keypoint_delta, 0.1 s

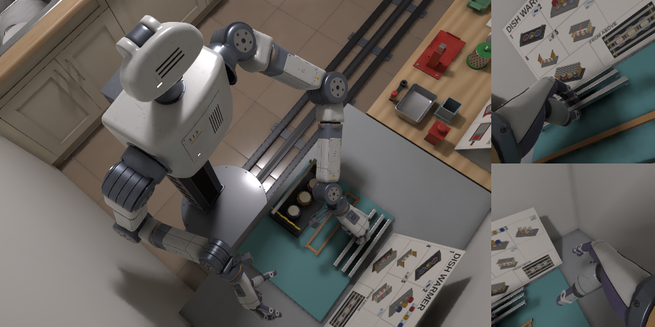R -23 1215 36, 71 70 5, 5 2 -100, 96, tips 15 -11 123, 23 104 125, 7 105 125, -10 40 66, -22 39 60. L 252 1391 226, 17 96 -20, -76 26 60, 10, tips 15 -34 125, 24 -59 125, 6 -59 126, -10 -40 66, -22 -39 60. Base. Camera 1421, -8 94 34, 100 9 0

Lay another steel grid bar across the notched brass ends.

R500500500t500500500i500500500m500500500r500500500l500500500 L500500500507498494492503506t502483494i498506498m499508496r500500497l501500498 B500500500
